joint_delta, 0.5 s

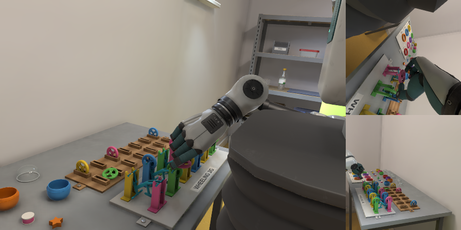R joints -22 28 130 -125 59 93, 301 -105 105, 60 0 -80, 3 100 2, 22, tips 17 22 106, 17 72 108, 6 44 67, -10 42 59, -21 40 53. Torso joints 370. Base. Camera 93 383 359, 41 -87 -26, -89 -45 10

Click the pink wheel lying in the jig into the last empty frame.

R608621395640518704497t500502499i500497499m500500501r500499501l500500501 B500500500
